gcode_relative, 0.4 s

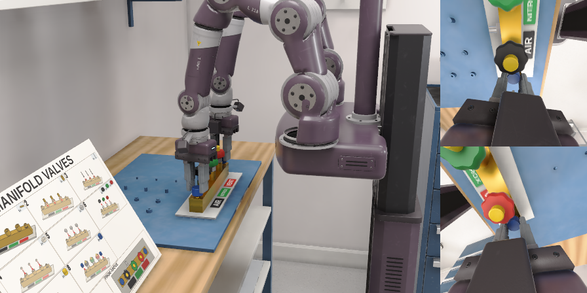R 342 -129 83, 0 0 -100, 97 -24 0, 27. L 342 125 83, 0 0 -100, -97 24 0, 27. Base. Camera -32 1356 590, 23 -93 -30, -97 -24 -2

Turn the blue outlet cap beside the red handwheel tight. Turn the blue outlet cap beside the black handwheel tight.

T1 G91 G1 X0.0 Y0.0 Z0.0 A-0.1 B0.1 C-12.9 S37.1
T2 G91 G1 X-0.3 Y0.0 Z0.4 A0.1 B-0.2 C-12.9 S37.1
